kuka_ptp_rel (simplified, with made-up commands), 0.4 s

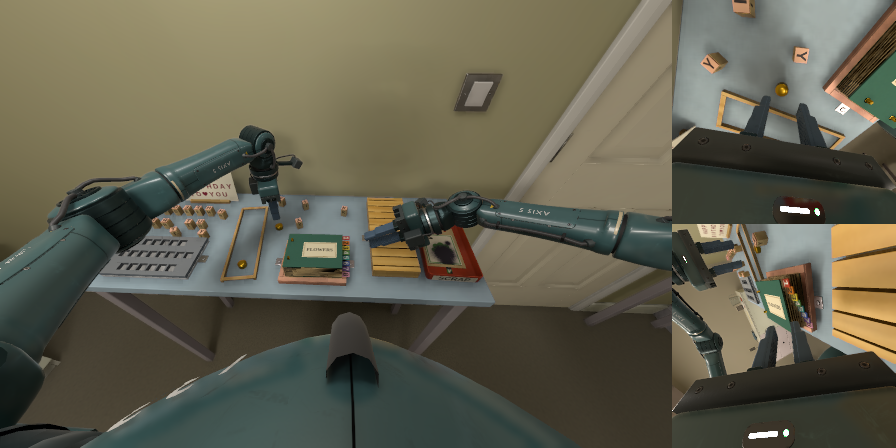R joints 79 47 -103 93 -31 40 3, 464 -66 956, -2 87 -49, -1 -49 -87, 20. L joints 73 27 -73 62 -107 91 142, 585 206 928, -1 0 -100, -94 -33 1, 38. Torso joints 442. Base. Head 3 46. Camera 110 4 1371, 70 3 -72, 5 -100 0

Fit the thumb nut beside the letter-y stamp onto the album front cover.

L: PTP_REL {A1 -1.80, A2 -1.22, A3 -0.52, A4 -2.99, A5 -0.94, A6 -2.61, A7 0.74}
